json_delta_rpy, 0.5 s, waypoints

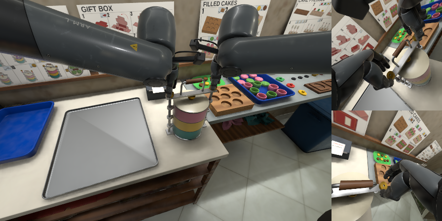R 547 -237 235, 0 0 -100, 88 -47 0, 34, tips 16 21 123, 26 72 124, 6 72 124, -13 40 66. L 524 -73 237, 0 1 -100, -96 28 0, 33, tips 17 -21 124, 26 -71 124, 6 -71 125, -13 -40 66. Base. Head -7 43. Camera 133 -10 512, 72 -9 -69, -12 -99 0

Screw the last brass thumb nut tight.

{"right": {"position": {"x": -14.3, "y": -67.2, "z": 60.7}, "rotation": {"roll": -0.1, "pitch": 0.0, "yaw": 0.0}, "grip": 0.36, "thumb": {"thumb_x": -0.2, "thumb_y": -0.1, "thumb_z": 0.0}, "index": {"index_x": 0.4, "index_y": 0.6, "index_z": 0.0}, "middle": {"middle_x": 0.0, "middle_y": 0.1, "middle_z": 0.0}, "ring": {"ring_x": -0.2, "ring_y": -0.1, "ring_z": 0.5}}, "left": {"position": {"x": -31.0, "y": 61.3, "z": 60.5}, "grip": 0.34, "thumb": {"thumb_x": 0.1, "thumb_y": 0.1, "thumb_z": 0.0}, "index": {"index_x": 0.0, "index_y": 0.7, "index_z": 0.0}, "middle": {"middle_x": 0.0, "middle_y": -0.1, "middle_z": 0.0}, "ring": {"ring_x": -0.1, "ring_y": -0.1, "ring_z": 0.2}}}
